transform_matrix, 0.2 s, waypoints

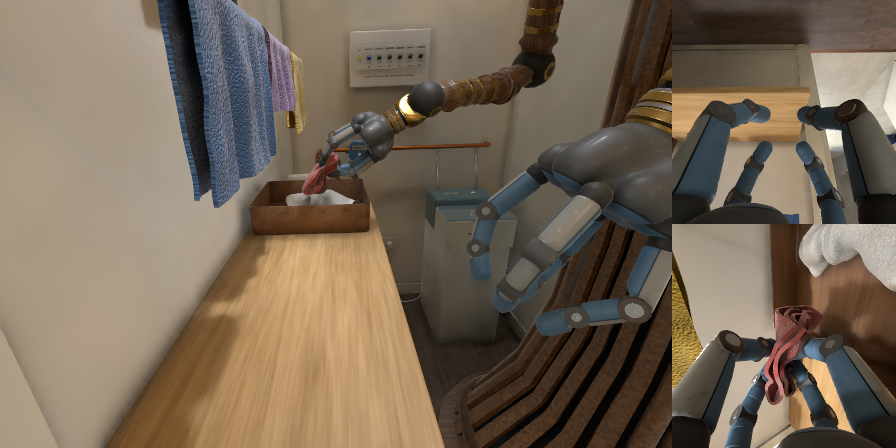R 575 -213 1029, 85 0 -53, -38 70 -60, 20, tips 0 -22 177, 16 1 174, 2 17 175, -19 -2 175. L 358 330 1003, 53 0 -85, -60 71 -37, 55, tips 0 38 179, 38 0 179, 0 -38 179, -38 0 179. Base. Camera 534 632 1202, 3 -93 -36, -100 -2 -3
right matrix: -0.371 -0.376 0.849 0.575 -0.711 0.703 0.000 -0.213 -0.597 -0.604 -0.528 1.029; gripper: 0.020; thumb: 0.000 -0.022 0.177; index: 0.016 0.001 0.174; middle: 0.002 0.017 0.175; ring: -0.019 -0.002 0.175
left matrix: -0.597 -0.602 0.529 0.358 -0.709 0.705 0.002 0.330 -0.375 -0.374 -0.848 1.003; gripper: 0.055; thumb: 0.000 0.038 0.179; index: 0.038 0.000 0.179; middle: 0.000 -0.038 0.179; ring: -0.038 0.000 0.179
base: 0.000 0.000 0.000

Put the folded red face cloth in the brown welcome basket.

right matrix: -0.374 -0.379 0.846 0.601 -0.712 0.702 -0.001 -0.230 -0.594 -0.603 -0.533 1.029; gripper: 0.005; thumb: 0.000 -0.015 0.172; index: 0.008 0.000 0.170; middle: 0.000 0.008 0.170; ring: -0.008 0.000 0.169
left matrix: -0.597 -0.602 0.529 0.358 -0.709 0.705 0.002 0.330 -0.374 -0.375 -0.848 1.003; gripper: 0.056; thumb: 0.000 0.037 0.179
